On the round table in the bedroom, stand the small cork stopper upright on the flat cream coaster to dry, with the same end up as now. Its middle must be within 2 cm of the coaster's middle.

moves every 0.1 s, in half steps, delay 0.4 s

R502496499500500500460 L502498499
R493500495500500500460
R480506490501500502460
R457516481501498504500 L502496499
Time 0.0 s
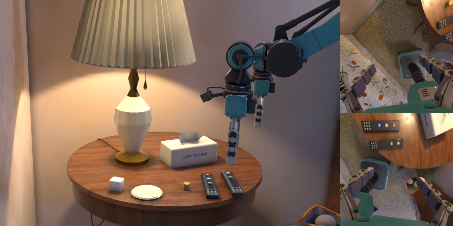C515 R585606623500600500521500598116e662486585 L543594510500600500521500598116e637487492

R435526472501496507460
R416534461501494507471
R404542458502494509500
R399546455500494510500
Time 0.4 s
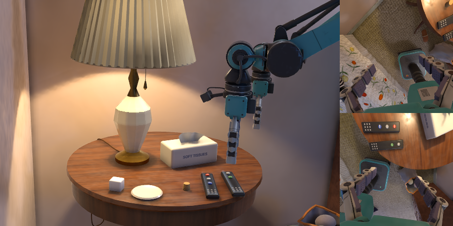C515 R583606622500600500521500598096e661486586 L543594510500600500521500598116e637487492

R396548455500496510500
R396550455500496510500
R399552455501494512500
R400554457501494512500
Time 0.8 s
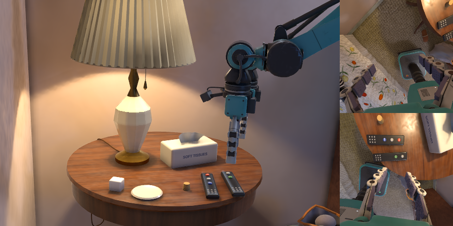C515 R568613616496600501518500598054e651490587 L543594510500600500521500598116e637487492

R401558455501494512500
R404562458500496510500
R405566460500494510500
R415568463500494510500
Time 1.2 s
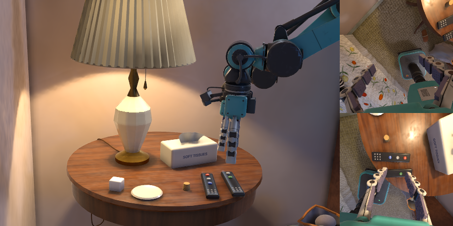C515 R549623609490599501515500599054e636498587 L543594510500600500521500598116e637487492

R426568467501494512500
R447560475
R465546484501498507500
R482528494
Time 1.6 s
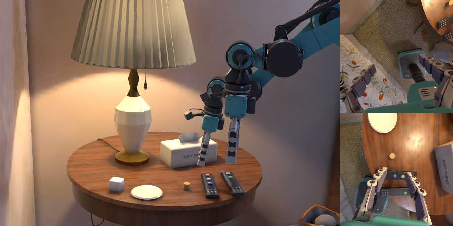C515 R532634601485599502511500599054e623509586 L543594509500600500521500598116e637487492

R493512498
R500502500
hold
hold
